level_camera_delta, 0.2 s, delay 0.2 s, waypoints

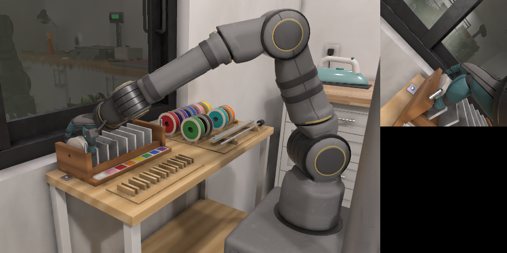R -256 276 688, -29 93 21, -76 -36 54, 70, tips 12 -1 105, 18 81 106, 3 81 105. Base. Camera 322, 1 30 95, 100 -2 0

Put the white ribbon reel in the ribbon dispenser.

R500501500500501500499t500499500i500500500 B500500500
